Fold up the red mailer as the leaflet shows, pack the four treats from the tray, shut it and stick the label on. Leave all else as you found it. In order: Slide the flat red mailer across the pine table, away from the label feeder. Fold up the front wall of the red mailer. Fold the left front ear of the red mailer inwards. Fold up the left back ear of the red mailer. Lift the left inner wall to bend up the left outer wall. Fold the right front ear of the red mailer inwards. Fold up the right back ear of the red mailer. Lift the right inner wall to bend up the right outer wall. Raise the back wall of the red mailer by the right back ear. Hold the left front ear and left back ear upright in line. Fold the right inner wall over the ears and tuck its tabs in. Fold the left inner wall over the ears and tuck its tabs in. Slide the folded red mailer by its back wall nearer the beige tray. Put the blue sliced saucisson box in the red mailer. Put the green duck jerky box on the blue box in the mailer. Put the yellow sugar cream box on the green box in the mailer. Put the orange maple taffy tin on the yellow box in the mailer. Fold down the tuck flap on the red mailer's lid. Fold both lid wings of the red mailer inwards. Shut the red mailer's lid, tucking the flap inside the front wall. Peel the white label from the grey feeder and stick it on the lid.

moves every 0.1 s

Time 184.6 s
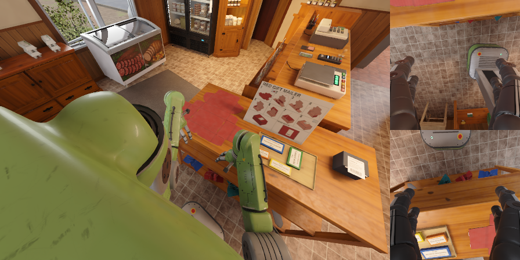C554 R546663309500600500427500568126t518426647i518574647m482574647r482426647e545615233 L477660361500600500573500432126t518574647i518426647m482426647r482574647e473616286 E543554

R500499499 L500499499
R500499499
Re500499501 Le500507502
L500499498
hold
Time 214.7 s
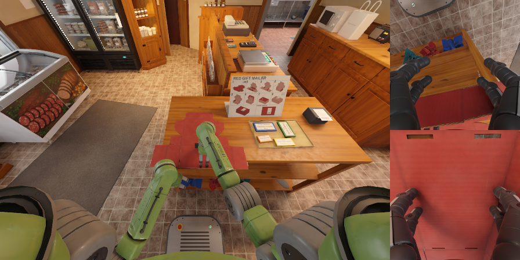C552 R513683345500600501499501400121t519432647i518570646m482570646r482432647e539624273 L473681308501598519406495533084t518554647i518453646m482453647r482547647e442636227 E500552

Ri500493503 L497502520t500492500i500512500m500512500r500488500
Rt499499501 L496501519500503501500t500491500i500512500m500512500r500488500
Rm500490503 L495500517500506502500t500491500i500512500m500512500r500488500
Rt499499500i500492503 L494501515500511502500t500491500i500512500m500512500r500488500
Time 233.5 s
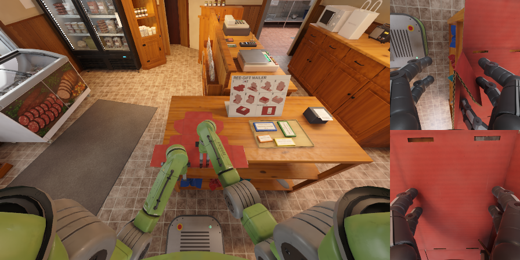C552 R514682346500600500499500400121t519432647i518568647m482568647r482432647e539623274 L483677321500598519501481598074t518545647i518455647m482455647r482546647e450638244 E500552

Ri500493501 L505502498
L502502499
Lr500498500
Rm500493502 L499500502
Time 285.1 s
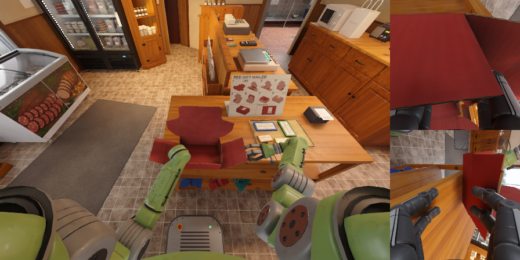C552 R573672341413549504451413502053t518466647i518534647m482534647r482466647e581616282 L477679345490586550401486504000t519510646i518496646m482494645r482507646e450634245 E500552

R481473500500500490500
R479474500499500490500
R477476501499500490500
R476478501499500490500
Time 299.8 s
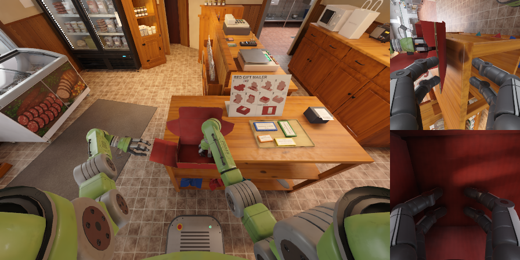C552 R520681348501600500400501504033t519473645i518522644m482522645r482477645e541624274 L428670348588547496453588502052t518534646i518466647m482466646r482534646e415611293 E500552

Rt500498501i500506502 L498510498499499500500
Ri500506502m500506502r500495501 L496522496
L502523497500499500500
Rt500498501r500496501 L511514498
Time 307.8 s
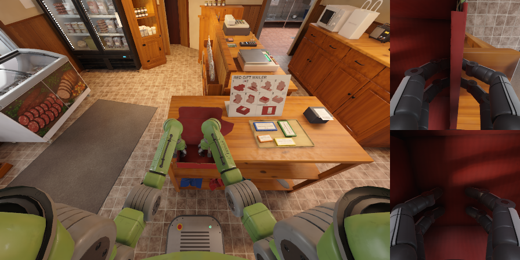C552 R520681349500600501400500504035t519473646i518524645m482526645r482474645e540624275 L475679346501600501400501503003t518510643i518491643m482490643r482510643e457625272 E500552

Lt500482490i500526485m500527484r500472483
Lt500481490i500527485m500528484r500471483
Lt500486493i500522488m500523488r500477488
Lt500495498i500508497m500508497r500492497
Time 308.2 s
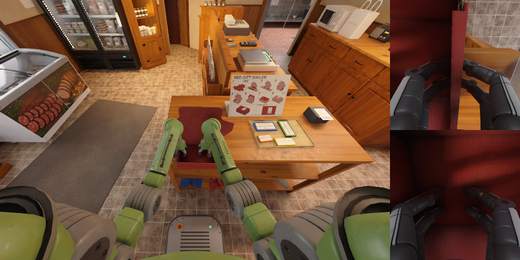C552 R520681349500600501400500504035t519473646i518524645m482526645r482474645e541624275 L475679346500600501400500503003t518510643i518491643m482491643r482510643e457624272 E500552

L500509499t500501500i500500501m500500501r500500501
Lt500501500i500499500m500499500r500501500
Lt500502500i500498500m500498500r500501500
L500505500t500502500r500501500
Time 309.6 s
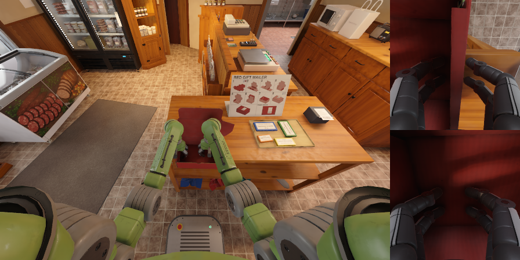C552 R520681348500600500400500504035t519473646i518524645m482526645r482474645e541624274 L475681346500600500400500503034t518525646i518475646m482476646r482524646e457625271 E500552

L500481500i500499500
L500470500500500499500i500501500
L500463500500500498500
L498460500500500496500
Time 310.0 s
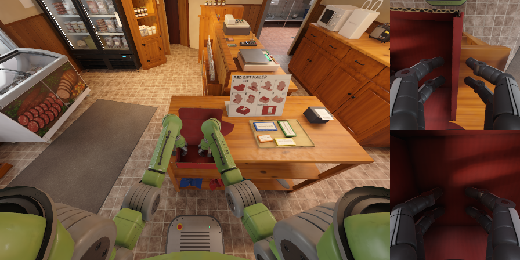C552 R520681348500600500400500504035t519473646i518524645m482526645r482474645e541624274 L475669346501600501400501503034t518525646i518475646m482475646r482525646e457620272 E500552

L494464500499500495500
L488475501499500492500
L484488501499500489500
L488496500500500491500
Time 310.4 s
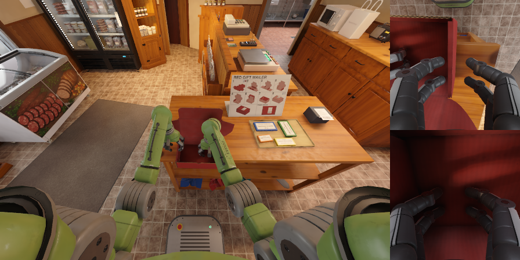C552 R520681348500600500400500504035t519473646i518524645m482526645r482474645e541624274 L472659346512599500401512503034t518525646i518475646m482475646r482525646e454615272 E500552

hold
hold
hold
L499505502499501501500
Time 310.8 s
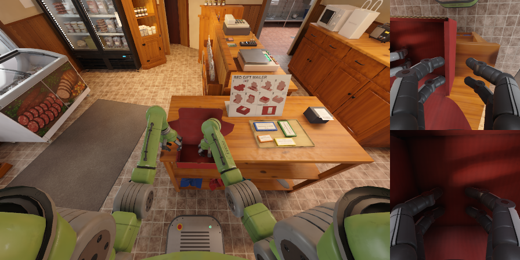C552 R520681348501600500400500504035t519473646i518524645m482526645r482473645e541624274 L471658346516599500401516503034t518525646i518475646m482475646r482525646e453615272 E500552

L497510503499502501500
Re501502498 L497511502e500508504
L499510500
L500510500500500500500
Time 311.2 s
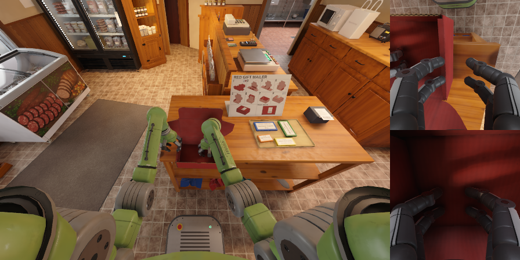C552 R520681348501600500400501504035t519473646i518524645m482526645r482473645e541623274 L470661347515599499401515505033t518525646i518475646m482476646r482525646e453617273 E500552

L500512500
L500515500m500499501
L500517500i500499502
L499516499m500498502
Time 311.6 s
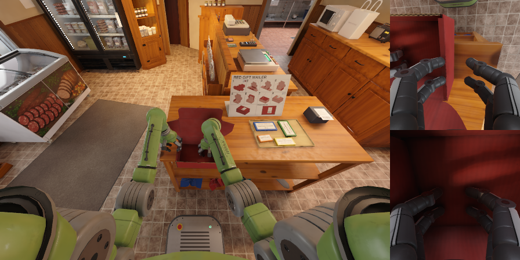C552 R520681349500600501400500504037t518472646i518525645m482527645r482473645e540623275 L470662348517599500402517505033t518525646i518476645m482476645r482525646e453618274 E500552

hold
Lm500497503
Li500498503
R501507499m500502501r500498501 L499513500t500498501i500499503m500499503r500498501
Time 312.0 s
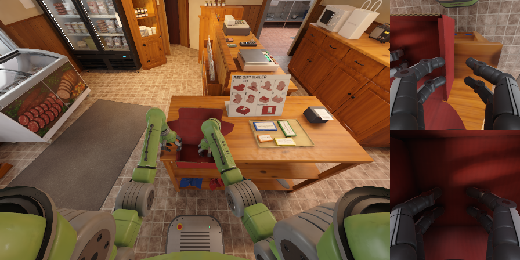C552 R520681349500600501400500504038t519472646i518526645m482528645r482472646e541623275 L470662348518598500402518505034t518525646i518475645m482476645r482525646e453618274 E500552

R501500499t500492502i500510502m500508502r500492502 L499501500t500498500i500501501m500501501r500497500
R499493499500500500500t500482502i500520502m500518502r500482502 L496488499499500503500t500490497i500512497m500513497r500486496
R492491501504500500500t500477500i500525501m500524501r500476501 L480481499503502502500t500483493i500524491m500525491r500476490
R484492501508500500500t500482499i500519499m500519499r500481499 L460477499508504500500t500502501i500499501m500499501r500503501
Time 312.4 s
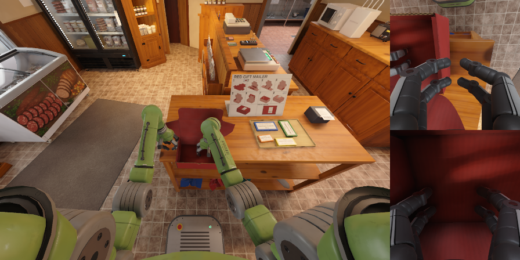C552 R517678347500600503400500504079t519452647i518547648m482546648r482453648e540623271 L464657346516599501402516507006t518512642i518490641m482491642r482508641e452615270 E500552

R480495500510500499500i500511499m500511499 L448481497510506500500r500511504
R479497501511500499500r500495499 L445484499510508500500i500487505
R480498504511500500500 L445491503508510501500
R482499509510500500500 L448495506507510501500m500498500
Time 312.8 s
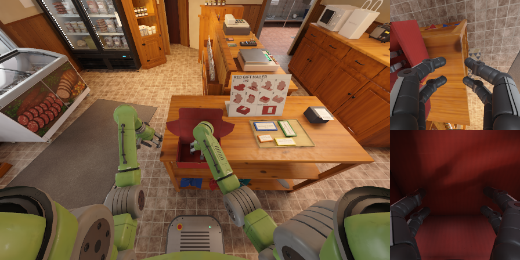C552 R510677350501598518400501504092t519446647i518553647m482553647r482446647e539625269 L442652348518598512403515521029t518523647i518477647m482478647r482523647e446616269 E500552

R487500517506500500500 L460498503507506502500
R492499523503500500500 L472499498507501502500
R498499521 L479499494507499501500
R501499516 L480498494507499501500
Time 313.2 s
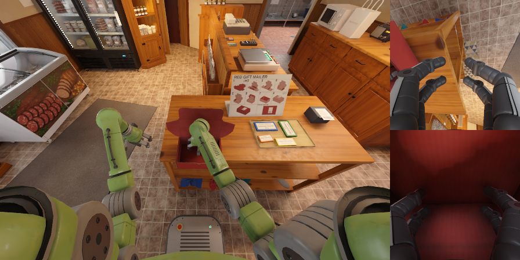C552 R507677358502598522400501504092t519446647i518554647m482553647r482446647e536624273 L430651347517596521404512525030t518523647i518477647m482477647r482523647e443619267 E500552

R501499516 L480499493507499501500
R501500521 L480499494507499501500
R500500527500499500500 L480499495507499500500
R501500530 L480499496506499500500
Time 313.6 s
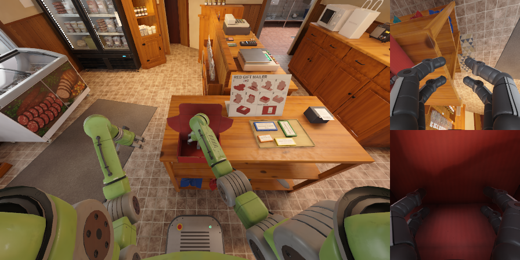C552 R506677368502598522400501503092t519446647i518554647m482553647r482446646e534622281 L421651346517594531404509525030t518523647i518477647m482477647r482523647e442622263 E500552

R501499532501499500500 L479500495506499500500
R501499531501499501500 L479499495507499501500
R501499527 L480499494507499501500
R501499523501499500500 L480498494507499501500
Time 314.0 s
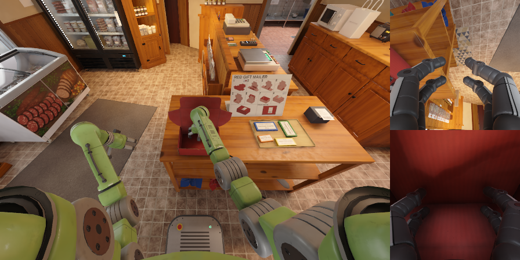C552 R507677380501598522400500502092t519446647i518554647m482553647r482446646e532617292 L412650344516590540403506524030t518523647i518477647m482477647r482523647e441625260 E500552

R501499518 L480499494507499500500
R500497511 L481499495506499500500
R500488490e499496504 L488499496504499500500e496508500
R501476469e505511474 Le498505501
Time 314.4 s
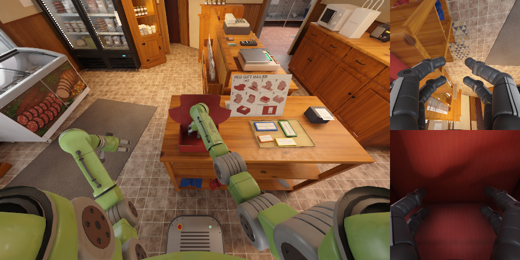C552 R507674381501598522400501502092t519446647i518554647m482553647r482446646e531614295 L406651343515587546403505523030t518523647i518477647m482477647r482523647e439628258 E500552

R502462464
R505454471500499500500
R516454481499496499500
R529463486499492498500
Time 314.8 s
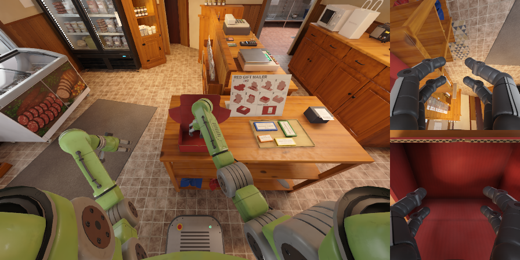C552 R510657371501597523400501498092t519446647i518554647m482553647r482446646e534615287 L406650343515587547403505523030t518523647i518477647m482477647r482523647e439628259 E500552

R542476490499488497500
R549487492498484497500
R553494491498482496500
R553495491499481495500
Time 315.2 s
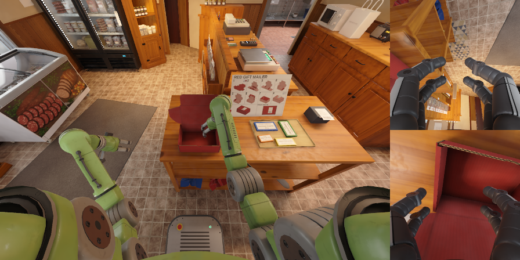C552 R530652367500598522403506475092t519446647i518554647m482553647r482446646e542615282 L406650343515587546403505523030t518523647i518477647m482477647r482523647e439628259 E500552

R553496491499481495500
R552496492499482496500
R552497493499482496500
R552499494499482495500
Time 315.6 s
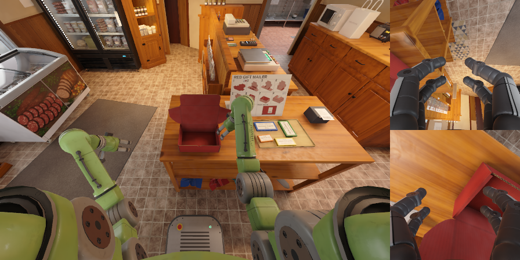C552 R551651365500598521414511450092t519446647i518554647m482553647r482446646e549617280 L406650343515587546403505523030t518523647i518477647m482477647r482523647e439628259 E500552

R551501494498482496500
R549502495497482497500
R548503496496481498500
R548505496495481498500
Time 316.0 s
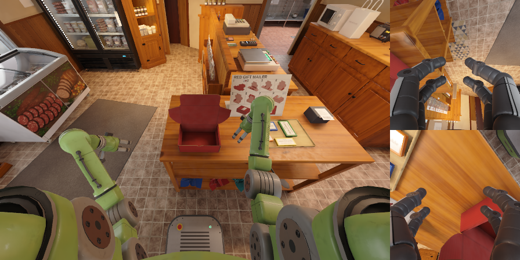C552 R569652363499599517428511431092t519446647i518554647m482553647r482446646e557617282 L405650343515587546403505523030t518523647i518477647m482477647r482523647e439628259 E500552

R548505496495482497500
R548506496495482497500
R548505496496482498500
R548505496496482498500
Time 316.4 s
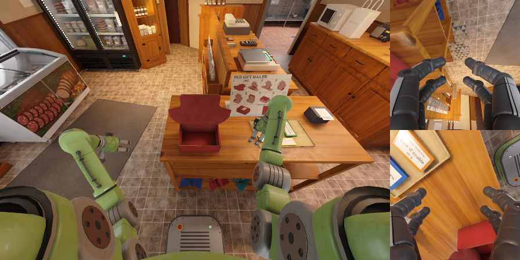C552 R591655362497600509452506413092t519446647i518554647m482553647r482446646e565615287 L405650343515587546403505523030t518523647i518477647m482477647r482523647e439628259 E500552

R547505496496482497500
R547505496496482497500
R547505496496482497500
R544505497496483498500
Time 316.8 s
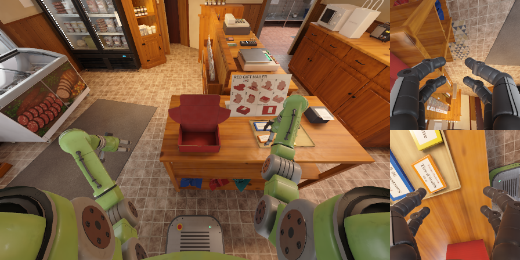C552 R611657360499600501476501403092t519446647i518554647m482553647r482446646e575613292 L405650343515587546403505523030t518523647i518477647m482477647r482523647e439628259 E500552

R528502498498489498500
R510500498
hold
hold
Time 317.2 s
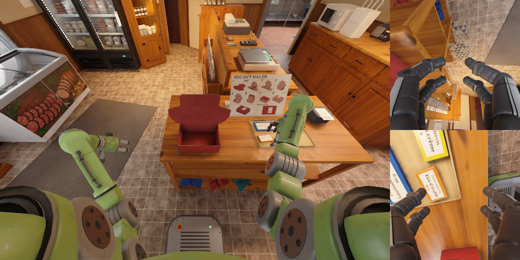C552 R616658360500600500483500402092t519446647i518554647m482553647r482446646e578612294 L405650343515587546403504523030t518523647i518477647m482477647r482523647e438628258 E500552

R499499499500500500500
hold
hold
L499499499
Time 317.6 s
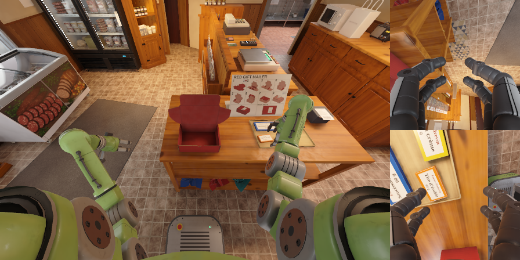C552 R616658360500600500483500401092t519446647i518554647m482553647r482446646e578612294 L405650343515587546403504523030t518523647i518477647m482477647r482523647e439628259 E500552

hold
hold
hold
B501497502
R499499499 B504489507
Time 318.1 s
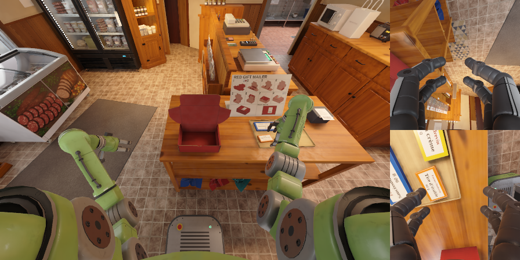C552 R616658360500600500483500401092t519446647i518554647m482553647r482446646e579612294 L405650343515587546403505523030t518523647i518477647m482477647r482523647e439628259 E500552

B508476515
B513463522
B517453528
B520446532
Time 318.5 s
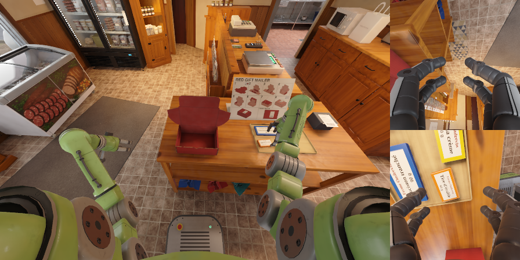C552 R617657360500600500483500402092t519446647i518554647m482553647r482446646e581612295 L406650344516587546403505523030t518523647i518477647m482477647r482523647e441628260 E500552

B521443534
B520443535
B519446533
B517452530
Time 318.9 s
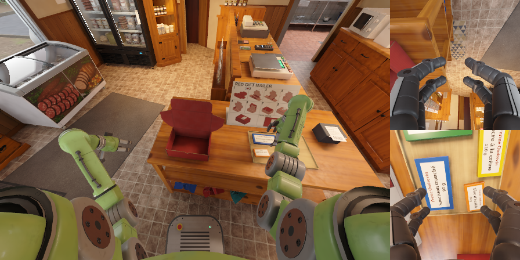C552 R615658360500600500483500401092t519446647i518554647m482553647r482446646e577612294 L405650343515587546403504523030t518523647i518477647m482477647r482523647e437628258 E500552

B515460524
B510471518
B505484510
hold
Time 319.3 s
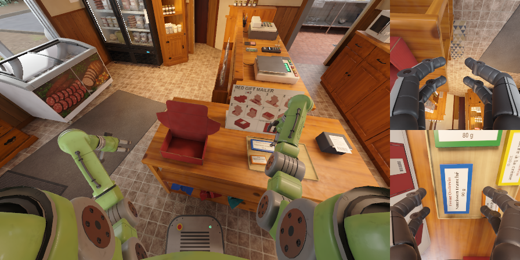C552 R614658359499600500483500401092t519446647i518554647m482553647r482446646e576612293 L404650342515587546403504523030t518523647i518477647m482477647r482523647e436628258 E500552

hold
hold
hold
hold
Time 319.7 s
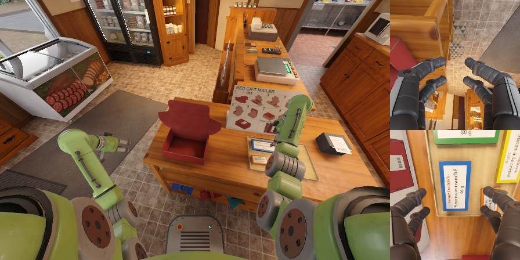C552 R616657360500600500483500401092t519446647i518554647m482553647r482446646e580612295 L406650343515587547403505523030t518523647i518477647m482477647r482523647e440628259 E500552

hold
hold
hold
hold
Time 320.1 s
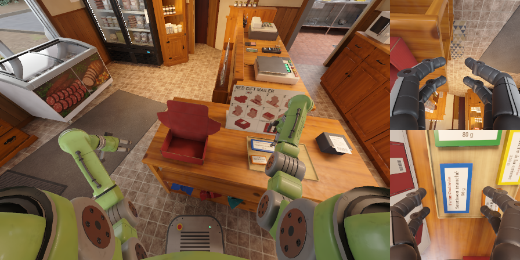C552 R615658360500600500483500401092t519446647i518554647m482553647r482446646e578612294 L405650343515587546403504523030t518523647i518477647m482477647r482523647e438628258 E500552

L498500498
R498502499 Le501495499
R493517499
R488533498500501500500
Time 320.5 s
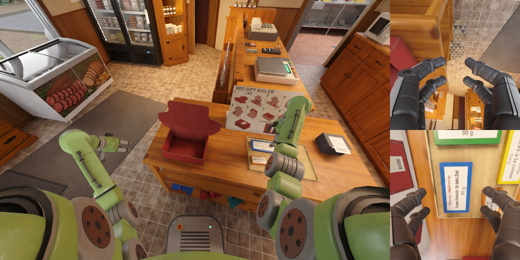C552 R615661360500600500483500401092t519446647i518554647m482553647r482446646e578614294 L405651343515587546403504523030t518523647i518477647m482477647r482523647e439628258 E500552

R488543497
R491541498
R495531498
R498520498
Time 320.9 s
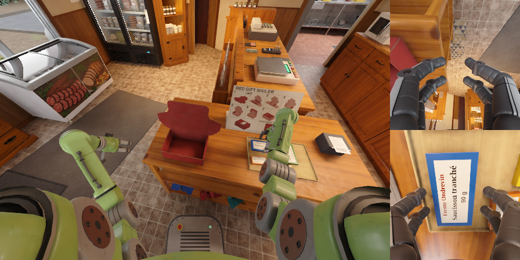C552 R611678359500600500482500402092t519446647i518554647m482553647r482446646e575621291 L405651343515587546403504523030t518523647i518477647m482477647r482523647e439628258 E500552

R500511499
R500507499
R500503499
hold
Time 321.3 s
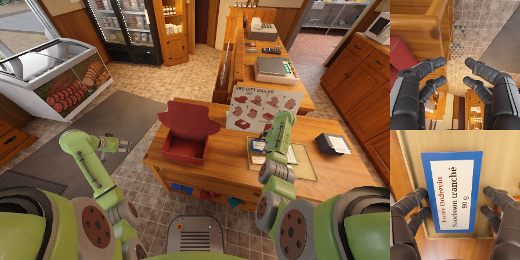C552 R611681359500600500482500402092t519446647i518554647m482554647r482446646e575622291 L405651343515587546403504523030t518523647i518477647m482477647r482523647e439628258 E500552

hold
Rt500508500i500495500m500495500r500506500
Ri500489500m500489500r500512500
Ri500489500m500489500
Rt500497500i500495500m500495500r500506500
